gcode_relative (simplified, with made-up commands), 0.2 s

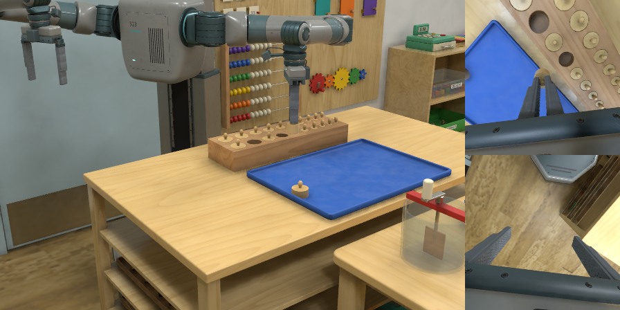R 511 -109 1017, 0 0 -100, 0 100 0, 128. L 214 616 907, 1 1 -100, -85 -53 -1, 11. Base. Camera 1788 1304 1432, -81 -47 -35, -49 87 -1

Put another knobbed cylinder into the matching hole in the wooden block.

T2 G91 G1 X-20.8 Y-28.7 Z0.8 A0.0 B0.0 C0.0 S0.0
